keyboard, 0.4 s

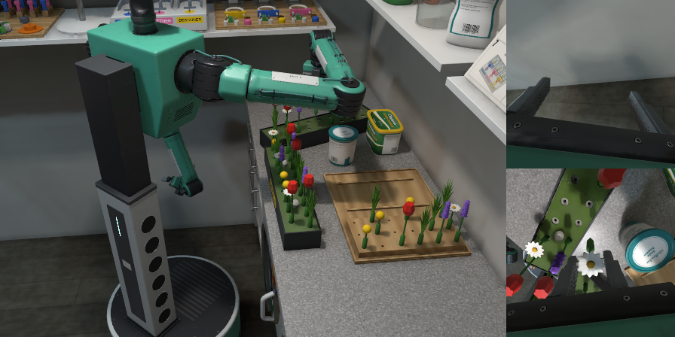R 230 796 1666, -1 100 -1, 92 0 -39, 36. L -396 1353 1864, -54 44 72, 75 64 16, 110. Base. Camera 1939, -1 56 83, 100 2 0

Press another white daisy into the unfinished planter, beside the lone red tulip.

R> d31 r7 w88 q2 x35
